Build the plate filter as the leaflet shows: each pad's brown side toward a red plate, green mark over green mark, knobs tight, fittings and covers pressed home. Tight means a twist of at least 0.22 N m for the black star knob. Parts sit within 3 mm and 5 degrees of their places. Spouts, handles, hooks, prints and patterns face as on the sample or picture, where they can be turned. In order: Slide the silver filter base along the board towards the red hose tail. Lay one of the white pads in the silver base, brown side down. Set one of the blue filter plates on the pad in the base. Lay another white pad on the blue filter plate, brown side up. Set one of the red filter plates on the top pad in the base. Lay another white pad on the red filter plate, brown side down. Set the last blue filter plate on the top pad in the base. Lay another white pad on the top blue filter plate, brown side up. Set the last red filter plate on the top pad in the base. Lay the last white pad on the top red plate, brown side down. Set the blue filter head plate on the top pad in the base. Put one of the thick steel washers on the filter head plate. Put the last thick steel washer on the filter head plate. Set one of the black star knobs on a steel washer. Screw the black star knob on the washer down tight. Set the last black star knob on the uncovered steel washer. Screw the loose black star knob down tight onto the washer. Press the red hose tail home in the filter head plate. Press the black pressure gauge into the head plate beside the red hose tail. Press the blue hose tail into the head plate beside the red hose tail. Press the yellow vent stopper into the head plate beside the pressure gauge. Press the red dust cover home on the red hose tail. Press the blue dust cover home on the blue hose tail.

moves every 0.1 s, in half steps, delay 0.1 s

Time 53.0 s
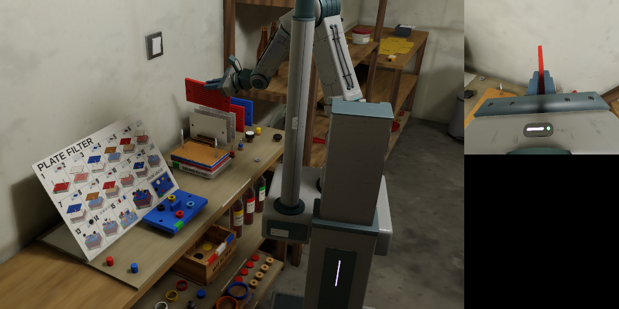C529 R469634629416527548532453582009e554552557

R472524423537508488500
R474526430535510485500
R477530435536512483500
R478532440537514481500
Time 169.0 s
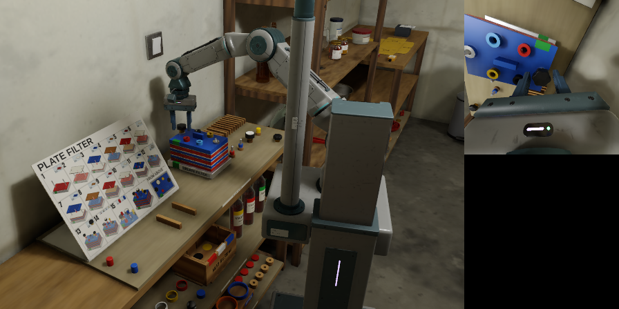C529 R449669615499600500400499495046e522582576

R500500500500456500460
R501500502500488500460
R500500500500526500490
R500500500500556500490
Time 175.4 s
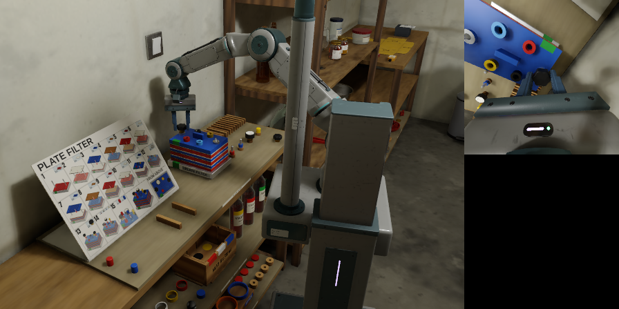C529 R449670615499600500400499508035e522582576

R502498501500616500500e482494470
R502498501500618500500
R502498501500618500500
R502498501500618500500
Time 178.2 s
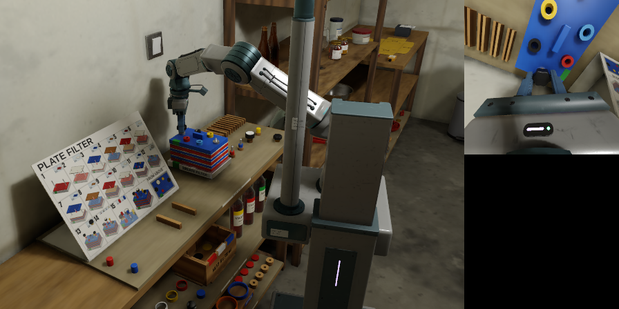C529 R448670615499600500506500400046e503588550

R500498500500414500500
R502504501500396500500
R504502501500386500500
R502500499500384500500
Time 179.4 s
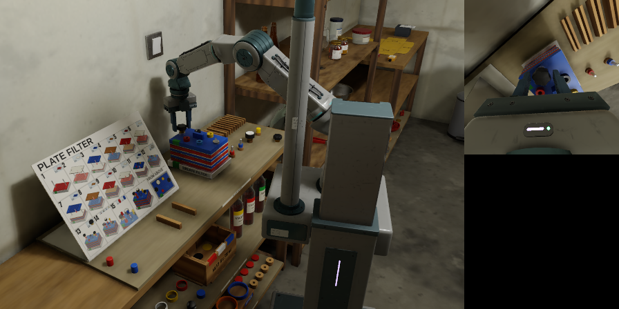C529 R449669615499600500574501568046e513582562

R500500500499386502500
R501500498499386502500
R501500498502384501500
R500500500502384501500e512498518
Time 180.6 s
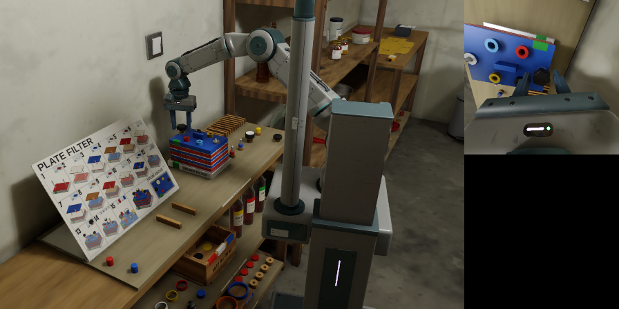C529 R449670615499600499400499501046e522582577

R501498498502402501500
R500500500500424500460
R502500501500458500460
R500500500499490502463
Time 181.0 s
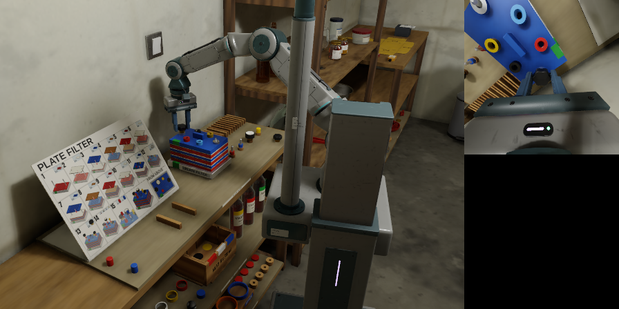C529 R449669615499600500413499450036e524582579

R500500500499524502500
R500500500500554500500
R500500500500582500500
R500500500500602500500
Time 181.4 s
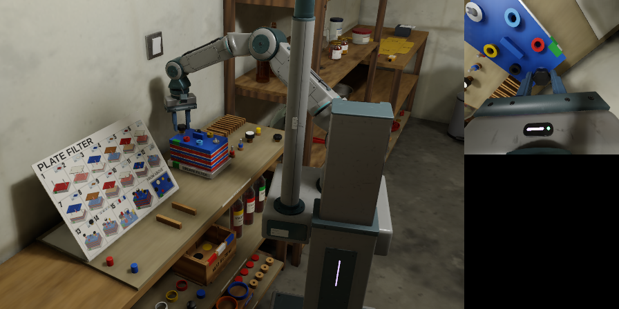C529 R449669615499600500402499479036e523582577

R500500500500612500500
R500500500500614500500
R502500501500614500500
R502500501500614500500
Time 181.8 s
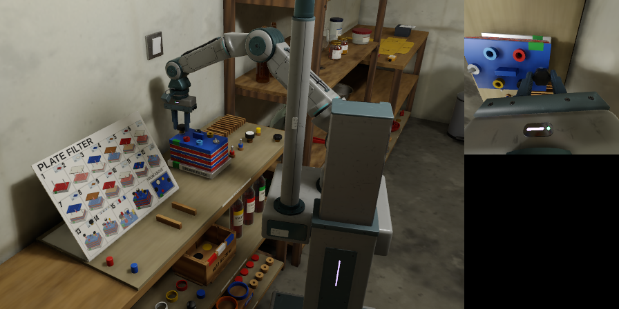C529 R448669615499600500416499553036e520581573

R502498501498612499500e481498472
R502498501498612499500
R502498501498614499500
R502498501498614499500
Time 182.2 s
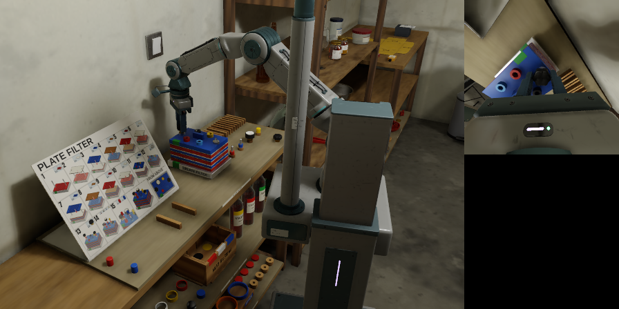C529 R448670615498600500477500597036e517581568

R504498501498614499500
R504498499498614499500
R502498499498614499500
R502498499498614499500
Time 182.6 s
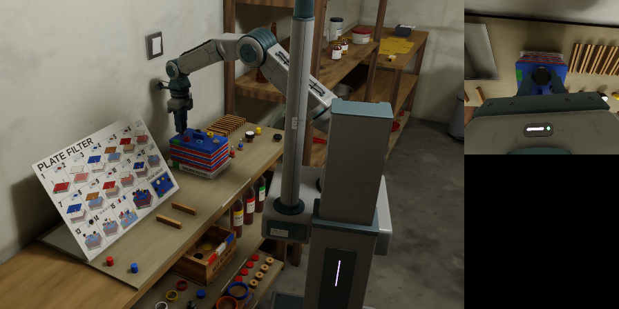C529 R448670615499600501552500585036e514581563

R502498499498614499500
R502498499498614501500e482508476
R502496499498614501500
R502496499498614501500
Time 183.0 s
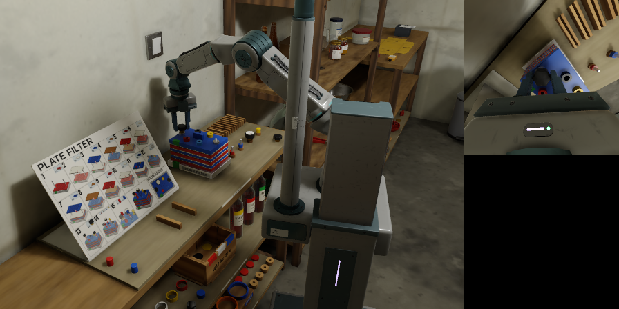C529 R448670615499600500597501524036e510583558

R502496499498614501500
R501496498499610502500
R501496498499596502500
R501496498499576502500
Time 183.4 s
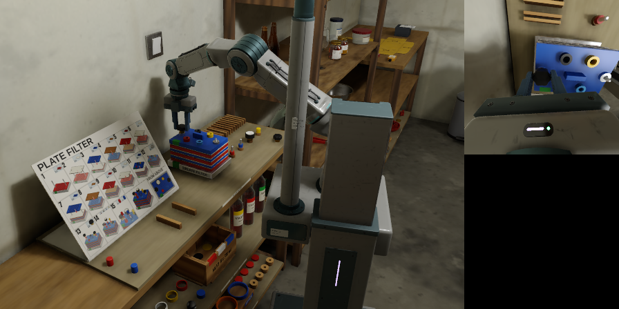C529 R449670615499600500588500453037e508585555

R501496498499546502500
hold
R500496500502506501500
hold
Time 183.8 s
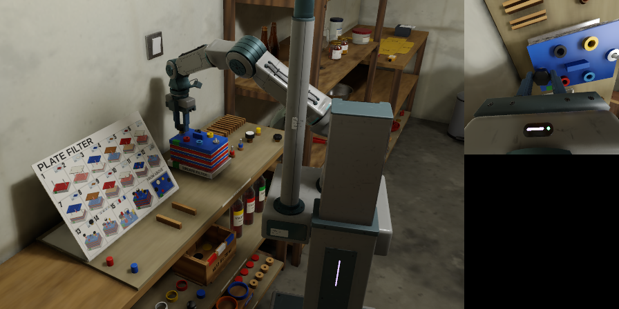C529 R449670615499600499577500437035e507585554

hold
hold
R501496498499476502511e501498498
R501496498499448502500
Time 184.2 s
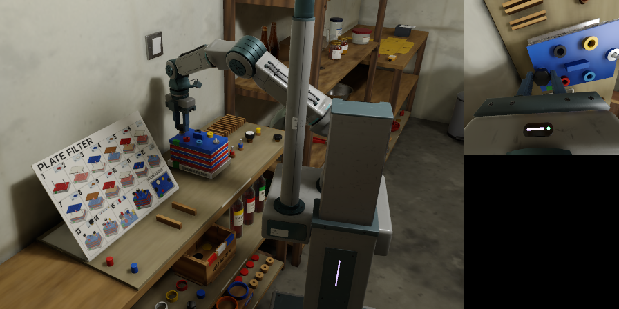C529 R449670615499600499580500440044e507585554

R501496498500418500500
R502500501502400501500
R501502502502390501500
R502500501500392500500
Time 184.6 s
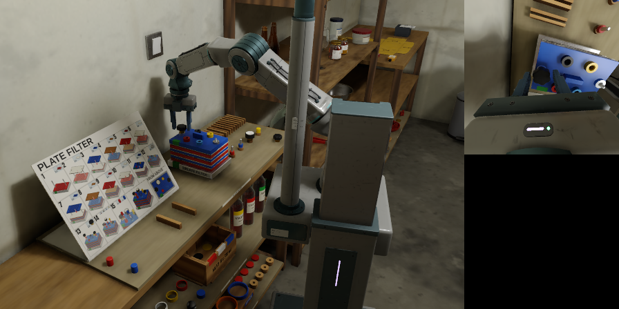C529 R449669615499600500600501500046e510583557

R500500500500406500500
R500500500500426500460
R500500500500458500460
R500500500500488500460
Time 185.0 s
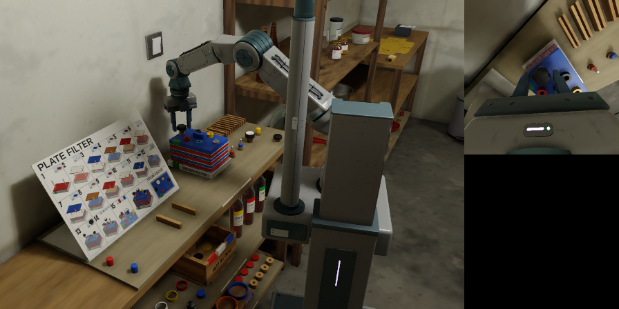C529 R449669615499600500587501550046e512582561

R500500500500522500500
R501498498500548500500
R502498501500572500460e487506480
R502498501500590500490
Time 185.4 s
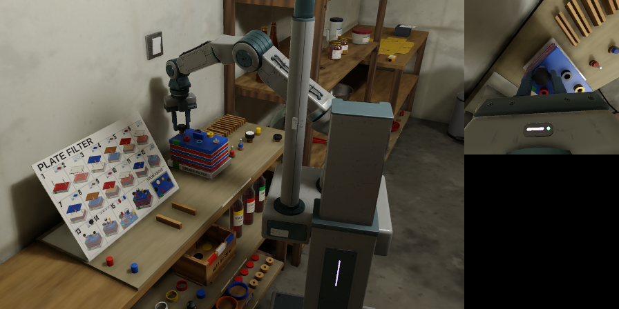C529 R448670615499600500597501525036e511583559

R502498501500600500490
R502498501500600500490
R502498501500586500500
R502498501500568500500
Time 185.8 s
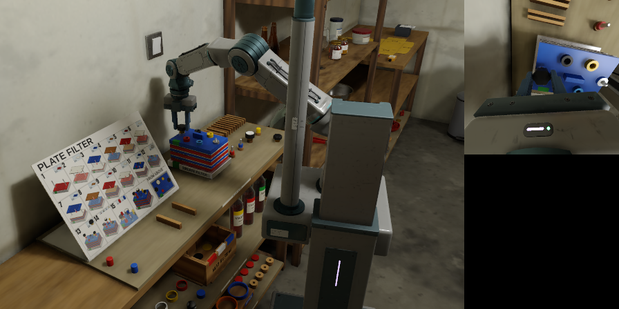C529 R448670615499600500593501463036e508584555

R502498501500542500500
hold
hold
hold
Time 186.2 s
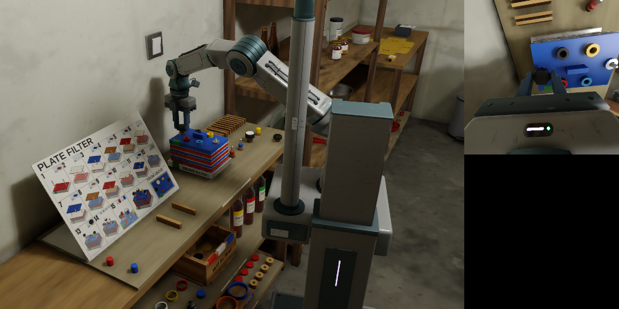C529 R449670615499600500585501448036e507585555

R502498501500504500512
hold
hold
hold
R499492498500500500500
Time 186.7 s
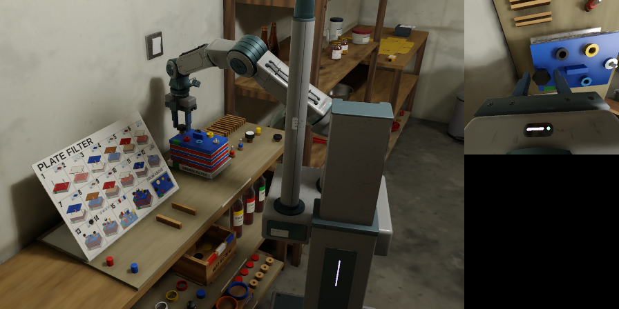C529 R449669615499600500584501446048e507585555

R499476498
R504468501500496500500
R513470506500492500500
R528482512500484500500
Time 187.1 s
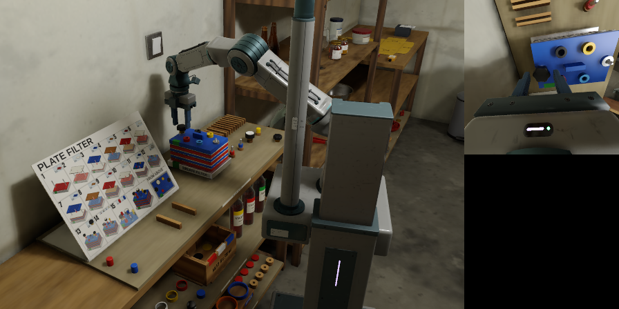C529 R449665615499600500585501448048e509582554

R545492519500474500500
R557500525500464500500
R565504529500460500500e528474512
R567506527500458500500
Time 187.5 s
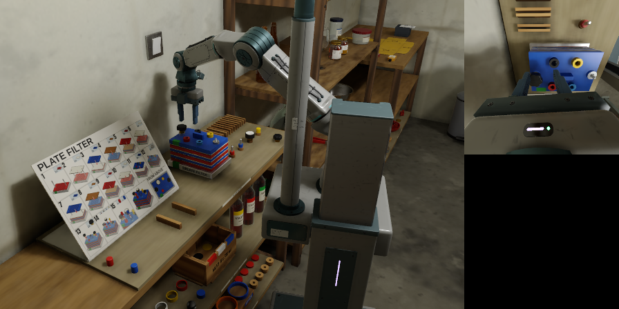C529 R458664619499600500594501465048e514577557

R568508530500458500500
R568510530500458500500
R570510532501460498500
R568510530501458498503
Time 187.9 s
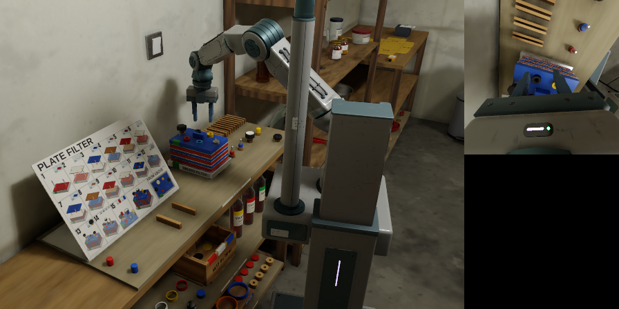C529 R471666625498600500600502493048e521573561

R568510530500458500500
R566512529500458500500
R566512529500458500500
R567514527500458500500
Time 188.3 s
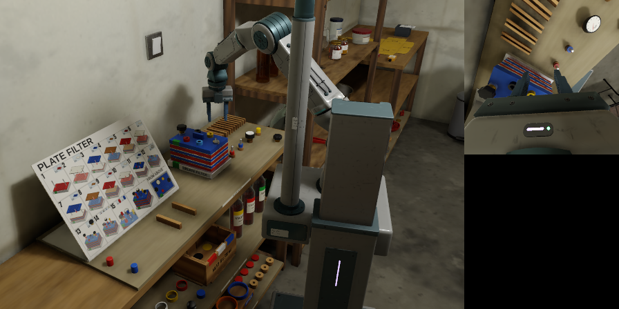C529 R485668631499600500598501522051e528569566

R568514530500458500500
R568514530500460500500
R566512529500458500500
R567514527501458498500e527496522
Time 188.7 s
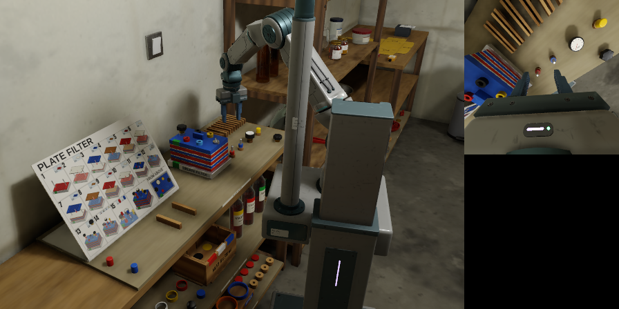C529 R498671637499600500587501549051e535568571

R566514529500458500500e527498522
R566516529500458500500
R568516530500458500500
R566520529500458500500
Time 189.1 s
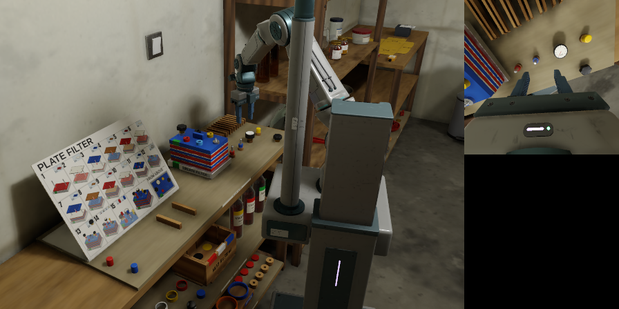C529 R511674644499600500569501572051e541567576

R566524529500458500500
R566530529500458500500
R568534530500458500500
R567540527500460500500
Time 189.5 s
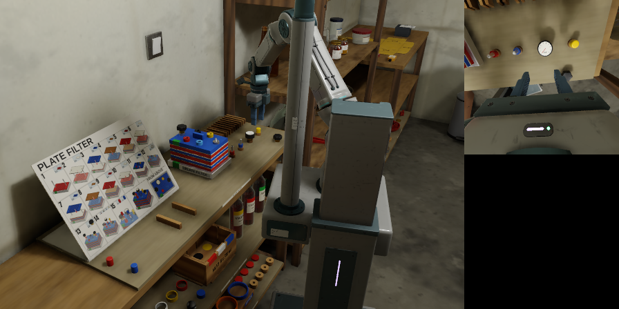C529 R524679650499600500546501589051e548569584

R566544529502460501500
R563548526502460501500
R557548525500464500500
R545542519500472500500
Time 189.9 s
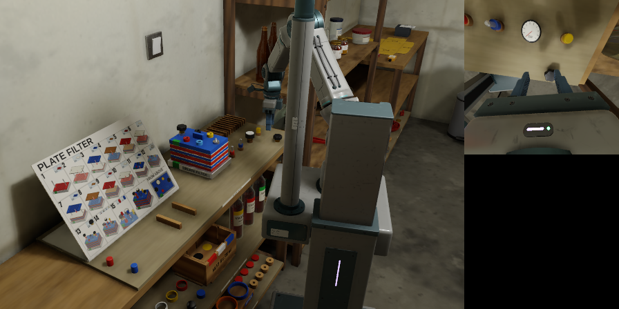C529 R537688655499600500519500598051e555573592

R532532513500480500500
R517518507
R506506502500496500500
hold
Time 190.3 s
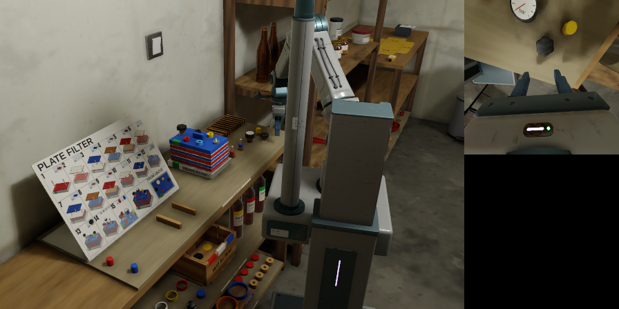C529 R543694658499600500508500600051e558576595

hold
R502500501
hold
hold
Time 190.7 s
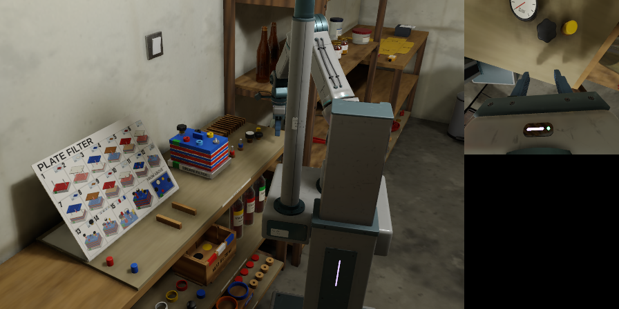C529 R543694658499600500507500600051e558576595

hold
R496496501500494500500
R491492502500488500500
R484484504500478500500
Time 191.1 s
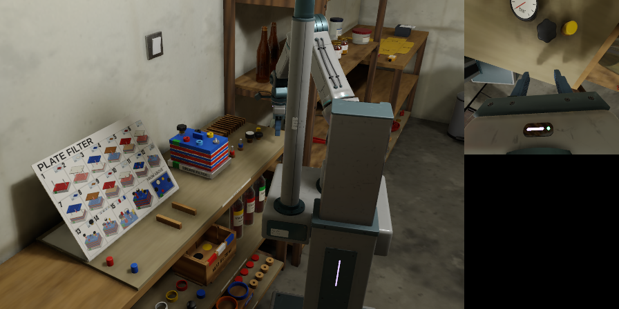C529 R542693658499600500504500600051e558576595

R479482507500470500500
R477484508502462501500
R475488507502460501500
R473490507500458500500e493504502
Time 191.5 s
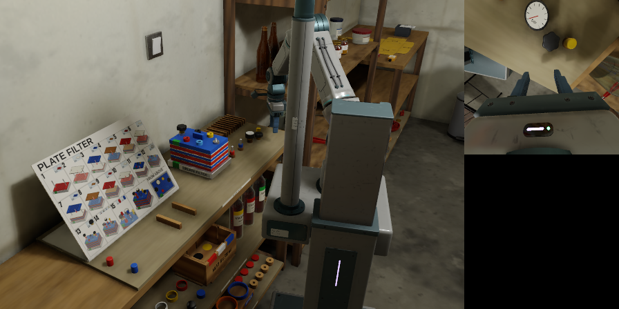C529 R538690660499600501480499598051e559575595

R471494508500458500500
R473496509500458500500
R475496507500458500500
R473494507500458500500
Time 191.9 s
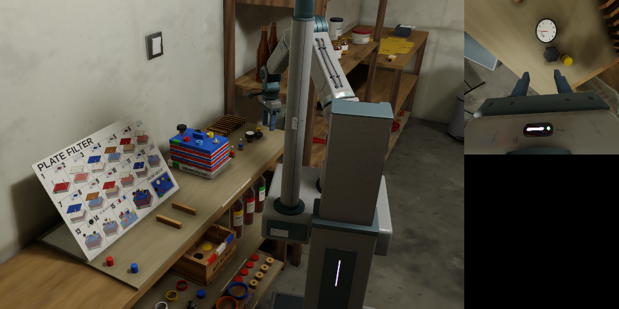C529 R532689661499600500453499588051e558577596

R473496509500458500500
R473498509500460500500
R475504507500460500500
R475516507502462501500
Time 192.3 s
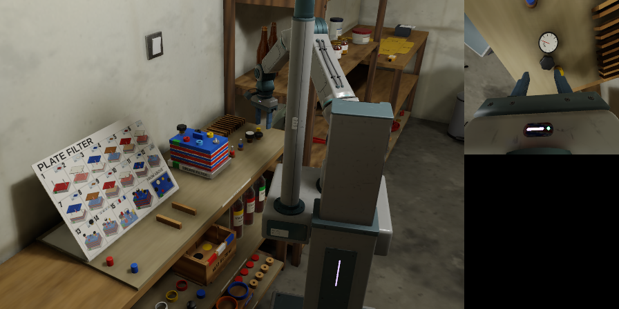C529 R527688663499600500430499571051e558579598

R476528506500464500500
R482528505500472500500
R489520503500482500500
R496510501
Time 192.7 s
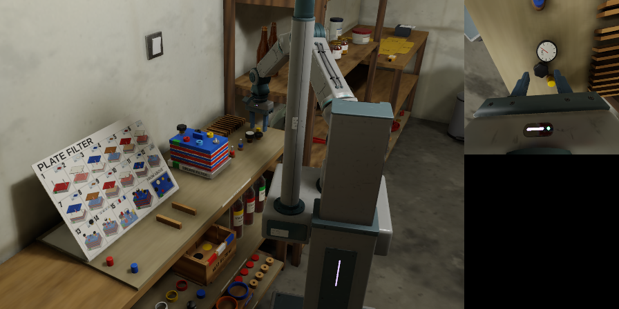C529 R523693664500600500417500556051e557583601

hold
hold
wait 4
R503512497
R505526495
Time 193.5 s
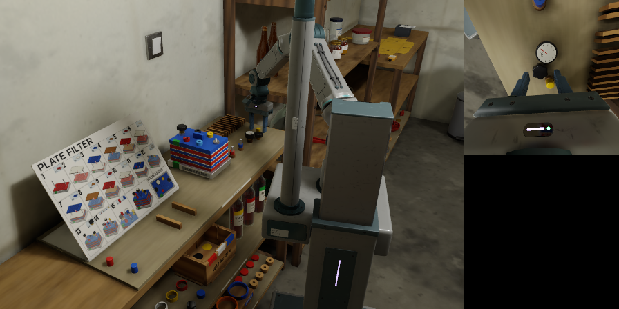C529 R523694664499600500417499555051e557584601

R505536497
R502534499
R502522501
hold
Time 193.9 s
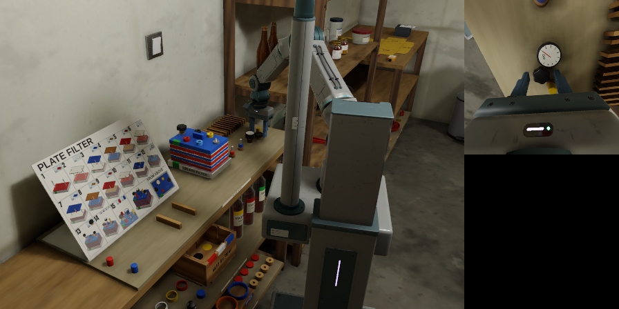C529 R524700663499600500417499555051e556587603

hold
R500498500500498500460
R500498500500498500460
R500498500500500500463
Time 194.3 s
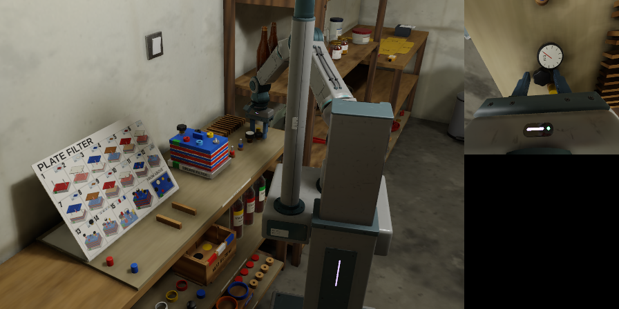C529 R524701663499600500416499555036e556587603

hold
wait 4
R501486498
R500468494500498500500
R500444479500492500500
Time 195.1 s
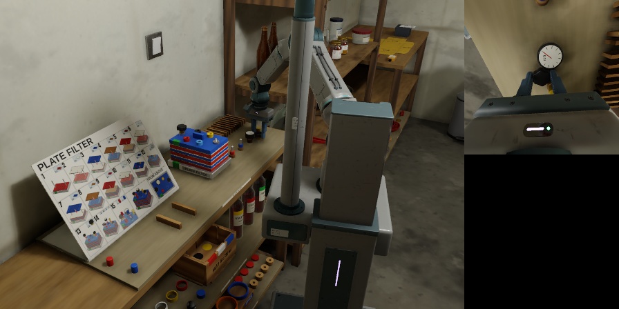C529 R524699663499600500416499555036e557585602

R496428462500486500500e508442457
R493414444500480500500e512428443
R490408433500474500500e515424434
R486408425500470500500
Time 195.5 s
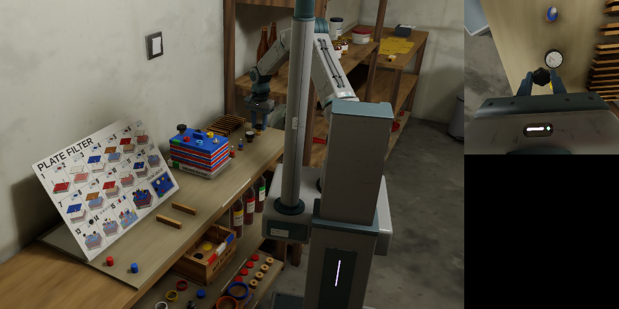C529 R523685655499600501411499546036e559572592

R481412420498468501500
R475420414498464499500
R467430412498462499500
R459440409500460500500
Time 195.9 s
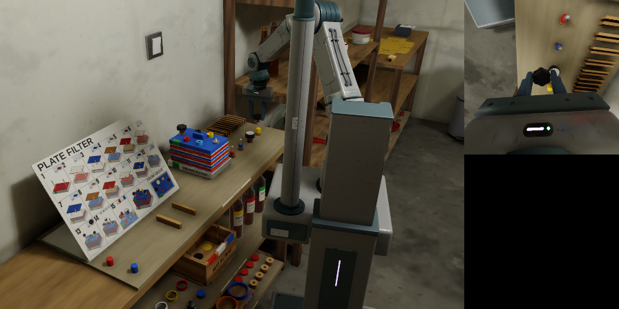C529 R519668638499600501403499524036e563559578

R452450412499460502500
R446464414500458500500
R438476418498458499500
R431488420498458499500
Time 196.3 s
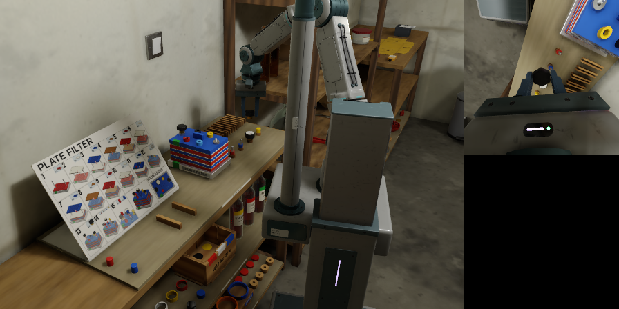C529 R510659621499600501400499495036e563554568

R426498423500460500500
R423510428500460500500e465504490
R417518433499460502500
R420524444499464502500
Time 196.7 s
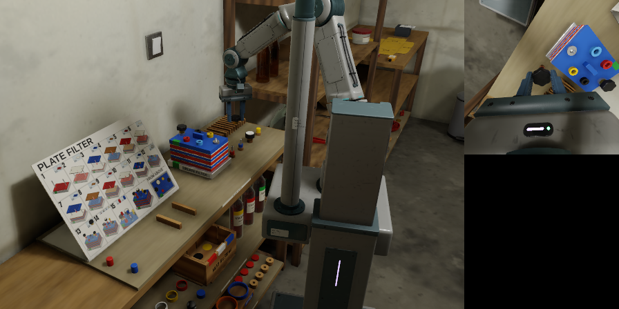C529 R495659605500600500405500468036e557555566

R432524456500470500500
R451520469500480500500
R468514481500486500500
R486506492499494502500
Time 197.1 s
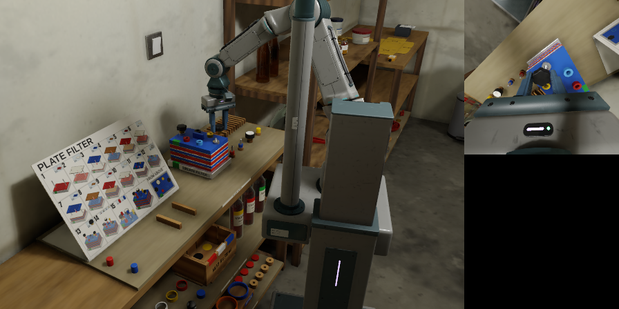C529 R482663597500600500413500451036e550558568

hold
hold
hold
hold
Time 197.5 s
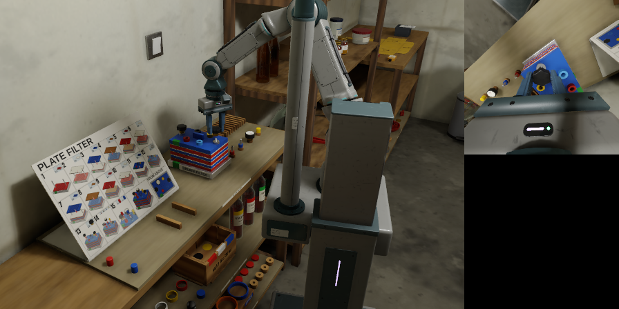C529 R481664596499600500414499449036e550558568

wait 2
R501506498501500498500
R501512498
R501516498501500498500
R500516500501500498500
R500514500
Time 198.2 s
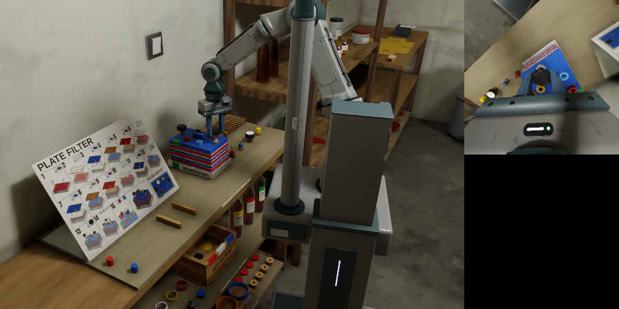C529 R481666596500600500414500449036e548559569

R500514500
R501512498
R501510498
R499506498
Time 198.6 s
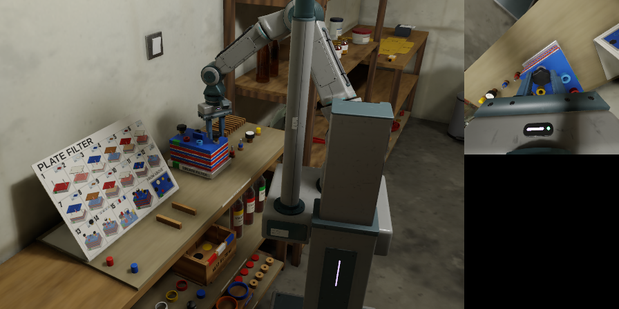C529 R481669596500600500414501449036e548560570

hold
hold
R499504498500526500500
R501504498500554500500
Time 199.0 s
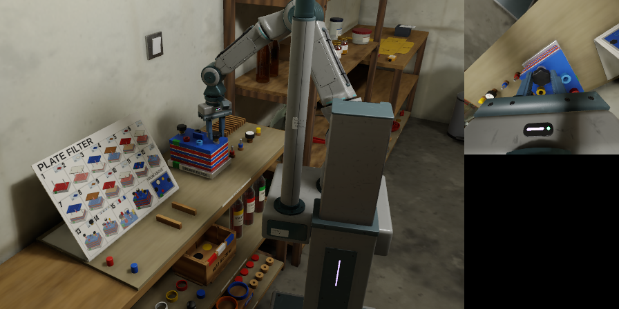C529 R481669596501600501411501454036e547560570

R501504498500584500500
R501504498500604500500
R501504498502616499500
R501504498502618499500
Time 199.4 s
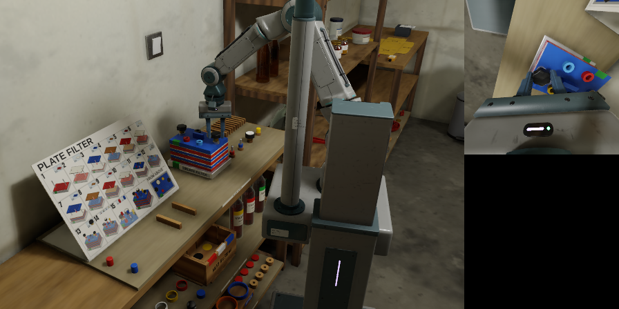C529 R481669596500600500401500517036e545559566

R501504498502616499500e477498471
R500504500500616500500
R502504501502618501500
R502504501502618499500
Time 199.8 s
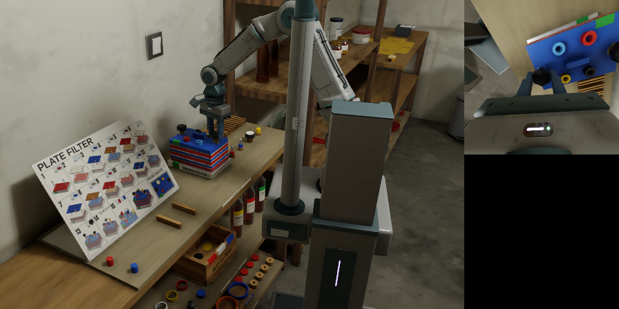C529 R481669596500600500443500582036e541558561

R502504501502618499500
R502504499502616499500
R502504499502618499500e479500471
R502504499502618499500
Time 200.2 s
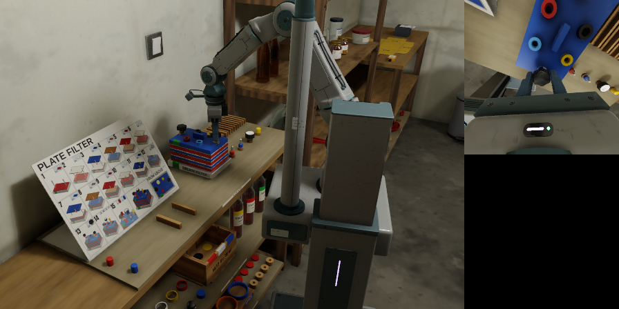C529 R481669596500600499518501598036e538558556

R502504501504618499500
R502504501505616497500
R502504501505616497500
R502502501503618497500
